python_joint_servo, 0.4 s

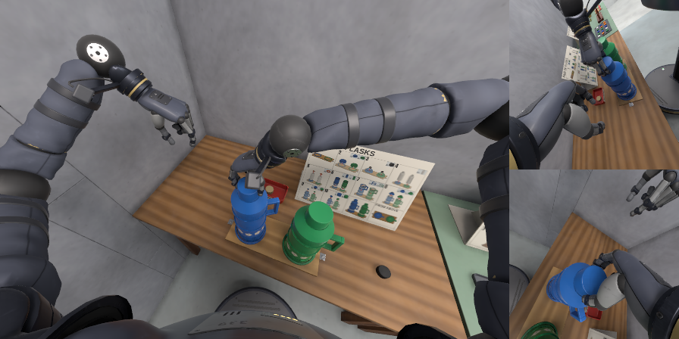R joints 108 24 -105 120 -99 50 -142, 401 42 1088, -3 -10 -99, 45 89 -10, 55, tips 15 12 125, 24 82 125, 6 81 126, -10 42 56, -22 42 51. L joints 69 53 -41 97 109 -98 -45, 479 235 1177, 0 0 -100, 3 100 0, 26, tips 15 -18 124, 15 -76 125, 7 -43 74, -10 -41 66, -21 -39 60. Torso joints 773. Base. Camera 128 6 1482, 65 5 -76, 7 -100 0
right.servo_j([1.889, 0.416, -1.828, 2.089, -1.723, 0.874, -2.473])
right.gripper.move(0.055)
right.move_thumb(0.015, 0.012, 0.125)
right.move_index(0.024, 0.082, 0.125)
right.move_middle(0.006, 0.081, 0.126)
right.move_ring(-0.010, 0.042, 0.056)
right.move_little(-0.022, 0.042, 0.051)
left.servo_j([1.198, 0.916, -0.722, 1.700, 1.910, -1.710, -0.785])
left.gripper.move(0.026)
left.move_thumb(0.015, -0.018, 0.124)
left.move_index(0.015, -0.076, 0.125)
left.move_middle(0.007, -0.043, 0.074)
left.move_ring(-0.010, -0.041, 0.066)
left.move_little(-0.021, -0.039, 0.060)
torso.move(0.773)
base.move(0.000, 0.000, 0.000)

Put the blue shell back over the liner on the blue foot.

right.servo_j([1.885, 0.414, -1.831, 2.090, -1.732, 0.873, -2.468])
right.gripper.move(0.040)
right.move_thumb(0.019, 0.055, 0.111)
right.move_index(0.022, 0.057, 0.120)
right.move_middle(0.005, 0.058, 0.119)
right.move_little(-0.021, 0.041, 0.051)
left.servo_j([1.197, 0.917, -0.722, 1.702, 1.910, -1.709, -0.784])
left.move_little(-0.021, -0.039, 0.059)
